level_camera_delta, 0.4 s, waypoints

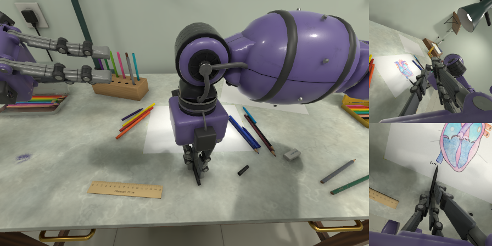R 22 330 233, 0 100 0, 98 0 22, 7. L -154 127 285, 94 19 29, 29 -88 -37, 18. Camera 348, 0 67 75, 100 0 0

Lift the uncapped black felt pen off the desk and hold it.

R510466522507499509493 L548507500485510503500
